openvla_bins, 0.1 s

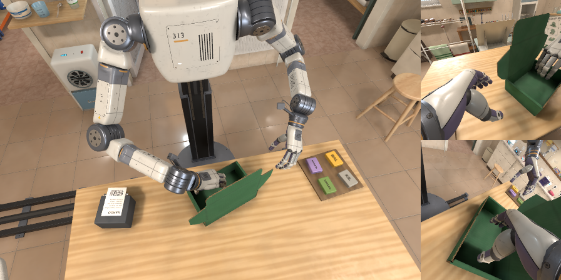R -9 178 920, 4 57 82, 87 -42 25, 85, tips 15 -3 125, 21 95 127, 4 99 125, -12 97 122, -28 99 105. L 257 65 930, -48 63 61, -17 -75 63, 74, tips 15 -3 125, 21 -91 126, 4 -93 125, -13 -94 122, -28 -93 108. Base. Camera 1762, -4 -56 -82

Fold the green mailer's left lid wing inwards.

134 131 140 128 128 128 220 128 128 128 128 128 128 128 128 128 128 128 128 128 129 128 134 134 122 126 113 128 191 128 128 128 128 127 128 129 126 128 128 130 128 128 128 128 128 128 128
